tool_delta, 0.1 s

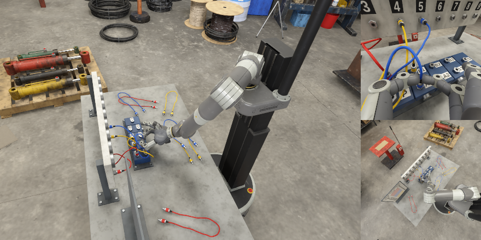R -137 1055 921, -86 49 10, 12 1 99, 0, tips 0 -13 157, 30 105 171, 0 10 159, -30 105 172. Base. Camera 1989, 5 69 72, 100 -8 0

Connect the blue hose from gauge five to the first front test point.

R492501505500499499500t500517490i500491505m500473481r500496502 B500500500
